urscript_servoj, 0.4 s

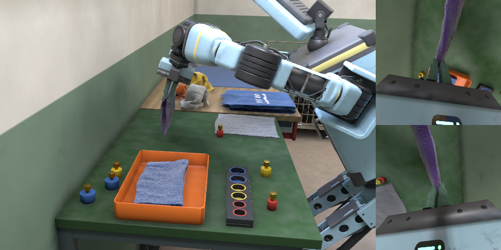R joints 123 9 -65 70 70 -100 142, 640 -32 199, 31 10 -95, 95 6 32, 5. L joints 145 35 -99 86 -84 82 -35, 624 190 198, 31 -4 -95, -95 -7 -30, 6. Torso joints 339. Base. Camera 374 1363 530, 14 -93 -33, -99 -16 2
servoj([2.1545, 0.1658, -1.1345, 1.2284, 1.2201, -1.7403, 2.4701]) # right
rq_move(242) # right
servoj([2.5236, 0.6080, -1.7321, 1.5075, -1.4662, 1.4304, -0.6190]) # left
rq_move(242) # left
set_torso([0.339])
set_base([0.000, 0.000, 0.0000])

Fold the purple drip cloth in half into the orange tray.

servoj([2.1810, 0.0311, -1.1572, 1.1170, 1.1830, -1.7035, 2.4946]) # right
rq_move(239) # right
servoj([2.5387, 0.7299, -1.7458, 1.5471, -1.4831, 1.4194, -0.6956]) # left
rq_move(238) # left
set_torso([0.337])
